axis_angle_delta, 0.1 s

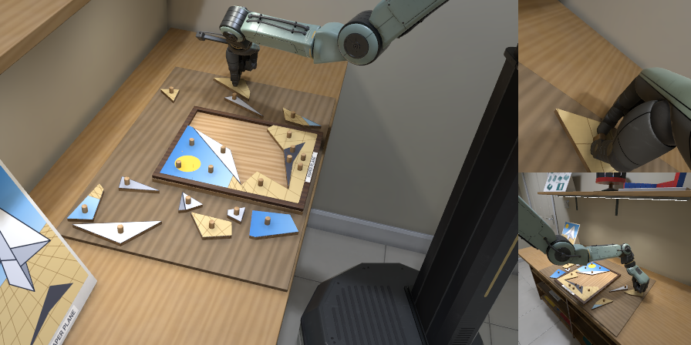R 519 -448 37, 0 0 -100, -31 -95 0, 0, tips 20 44 148, 22 71 149, 8 51 86, -13 49 76. Base. Camera 624 994 895, -11 -76 -64, -99 7 8

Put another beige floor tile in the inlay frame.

position: 0.0 0.0 0.8; thumb: 0.0 0.6 -0.1; index: 0.1 -0.4 -0.1; middle: 0.0 0.0 -0.3; ring: 0.0 0.0 -0.2
base: 0.0 0.0 0.0
